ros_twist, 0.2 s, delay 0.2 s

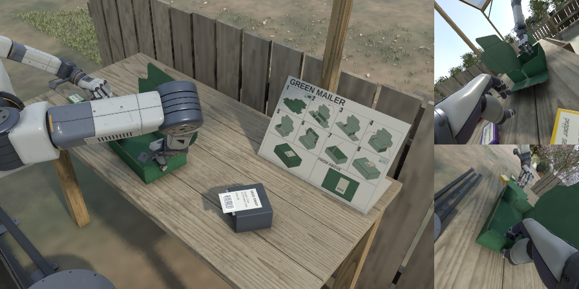R 469 -60 44, 4 8 -100, 7 99 8, 5, tips 14 36 124, 23 55 125, 6 57 124, -10 43 54, -22 42 51. L 472 361 61, 24 -47 -85, -38 76 -53, 30, tips 15 -24 125, 24 -70 126, 6 -69 126, -10 -40 66, -22 -39 60. Base. Camera 28 -958 956, 46 61 -64, 80 -61 -1

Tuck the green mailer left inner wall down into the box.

right_twist: {linear: {x: 0.000, y: 0.000, z: 0.000}, angular: {x: 0.00, y: 0.00, z: 0.00}}
right_gripper: {position: 0.001}
right_thumb: {thumb_x: 0.000, thumb_y: 0.000, thumb_z: 0.000}
right_index: {index_x: 0.000, index_y: 0.000, index_z: 0.000}
right_middle: {middle_x: 0.000, middle_y: 0.000, middle_z: 0.000}
right_ring: {ring_x: 0.000, ring_y: 0.000, ring_z: 0.000}
right_little: {little_x: 0.000, little_y: 0.000, little_z: 0.000}
left_twist: {linear: {x: 0.000, y: -0.003, z: -0.034}, angular: {x: -0.02, y: -0.04, z: 0.01}}
left_gripper: {position: 0.030}
left_thumb: {thumb_x: 0.000, thumb_y: 0.000, thumb_z: 0.000}
left_index: {index_x: 0.000, index_y: 0.000, index_z: 0.000}
left_middle: {middle_x: 0.000, middle_y: 0.000, middle_z: 0.000}
left_ring: {ring_x: 0.000, ring_y: 0.000, ring_z: 0.000}
left_little: {little_x: 0.000, little_y: 0.000, little_z: 0.000}
cmd_vel: {linear: {x: 0.000, y: 0.000}, angular: {z: 0.00}}
